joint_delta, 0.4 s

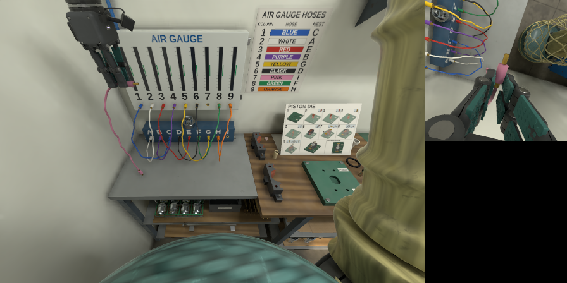R joints 154 2 52 92 -23 -74 155, 605 163 1388, 0 -1 -100, -98 18 0, 13. Torso joints 712. Base. Camera 131 -13 1564, 70 -14 -70, -19 -98 0

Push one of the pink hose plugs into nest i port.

R521592463585462515473487
